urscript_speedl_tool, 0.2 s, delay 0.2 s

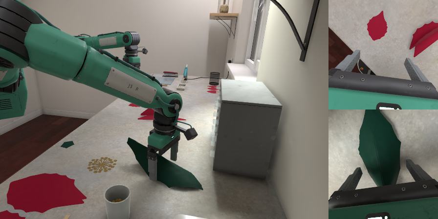R 10 393 557, 1 100 0, -53 1 -85, 110. L -169 255 1152, 0 100 0, 56 0 -83, 110. Camera 422, 1 35 94, 100 -3 0

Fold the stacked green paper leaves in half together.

speedl(in_tool([0.036, -0.001, 0.037, 0.00, 0.00, 0.00]), a=5) # right
rq_move(0) # right
speedl(in_tool([0.000, -0.001, 0.000, 0.00, 0.00, 0.00]), a=5) # left
rq_move(0) # left
